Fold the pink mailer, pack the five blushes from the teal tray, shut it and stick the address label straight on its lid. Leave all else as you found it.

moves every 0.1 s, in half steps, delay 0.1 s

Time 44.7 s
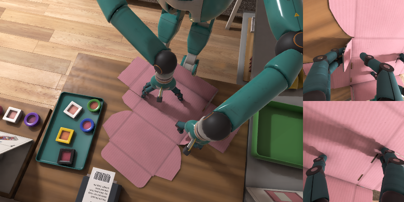C566 R508700344498600499401498516126t500424645i512574647m488575646e463618399 L527688302481597514424476560031t500524646i512476647m488476647e595622342

L439516544
L446540538
Rt500504502i500495502 L464544528
L484526510i500502500
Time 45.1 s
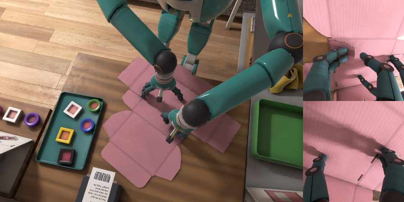C566 R508700344498600499401498516126t500424645i512574646m488575646e463618399 L516692312481597515424476560031t500524646i512476647m488477647e590622342

Rt500505502m500495502
hold
hold
Rt500505502 L524476480
L548452461
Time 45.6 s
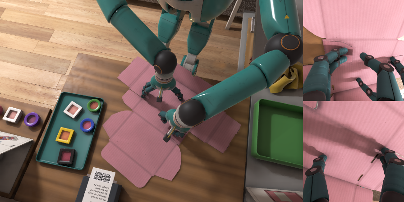C566 R508700344498600498401498516126t500424645i512574646m488575646e463618399 L515693312481597515424476560030t500524646i512478647m488477647e588624342

Ri500495503m500494503 L563458447i500499500
Rt500506503 L563476449500500498500
L542454471496500493500
L514422497493500489500
